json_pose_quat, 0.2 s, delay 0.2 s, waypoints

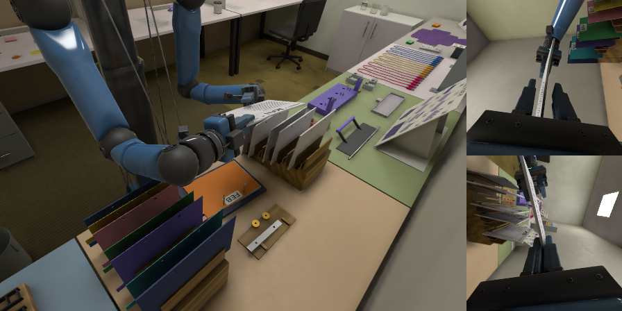R 553 18 308, -13 99 -9, -34 4 94, 8. L 458 121 260, 51 -80 32, 37 -13 -92, 32. Base. Camera 869 -364 656, -50 53 -68, 70 72 5
{"right": {"position": [0.553, 0.018, 0.308], "rotation": [0.070, -0.172, 0.717, 0.672], "gripper": 0.008}, "left": {"position": [0.458, 0.121, 0.260], "rotation": [0.324, -0.094, 0.576, -0.744], "gripper": 0.032}, "base": [0.000, 0.000, 0.000]}

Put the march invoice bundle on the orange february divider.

{"right": {"position": [0.552, 0.018, 0.308], "rotation": [0.075, -0.177, 0.716, 0.671], "gripper": 0.000}, "left": {"position": [0.458, 0.120, 0.261], "rotation": [0.328, -0.091, 0.571, -0.747], "gripper": 0.000}}
